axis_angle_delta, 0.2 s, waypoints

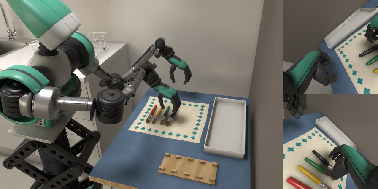R 501 182 61, 1 0 -100, 100 -7 1, 41, tips 15 18 125, 21 74 126, 3 73 126, -12 70 122, -28 74 109. L 536 371 105, 0 0 -100, -98 18 0, 44, tips 15 -18 124, 21 -76 125, 4 -76 125, -12 -77 122, -28 -79 109. Base. Camera 605 -842 705, -19 85 -49, 98 19 -6

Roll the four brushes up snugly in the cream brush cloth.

right position: -5.3 -3.2 0.2; rotation: -0.03 0.20 -0.98 2.6; gripper: 4.4; thumb: 0.0 -0.1 0.0; index: 0.0 0.1 0.0; middle: 0.0 0.2 0.0; ring: 0.0 0.7 0.0; little: 0.1 0.5 0.0
left position: -4.0 -1.4 -1.4; rotation: 0.16 0.95 -0.28 0.1; gripper: 4.4; thumb: 0.0 0.1 0.0; index: 0.0 0.0 0.0; middle: 0.0 0.0 0.0; ring: 0.0 0.0 0.0; little: 0.0 0.0 0.0
base: 0.0 0.0 0.0
